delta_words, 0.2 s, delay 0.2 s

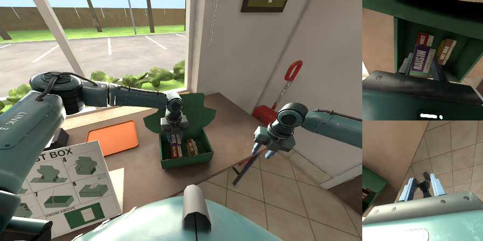R 334 440 283, -1 100 0, 91 1 -41, 40. L -29 454 376, 0 100 0, 98 0 18, 45. Base. Head 5 42. Camera 571, 0 67 74, 100 0 0

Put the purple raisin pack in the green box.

R right 0 L down 30 away 1 tipaway 0 close 9 B500500500
